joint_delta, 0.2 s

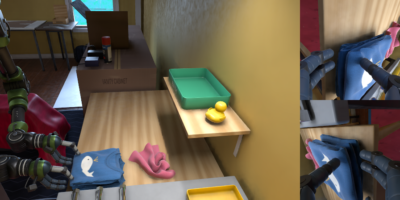R joints -74 -32 108 -89 -73 -75, 332 -58 61, 71 4 -70, -70 2 -71, 35, tips 0 -26 146, 12 25 147, -12 26 147. L joints -72 -33 109 -89 -71 -74, 335 76 60, 71 -3 -71, 71 4 71, 44, tips 0 26 146, 12 -37 149, -12 -34 148. Torso joints 659. Base. Camera 591 -633 776, 11 85 -51, 99 -12 2

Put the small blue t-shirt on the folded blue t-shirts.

R496490539546501459499t500500500i500499500m500499500 L493490536541498463490t500500500i500510499m500509499 B500500500
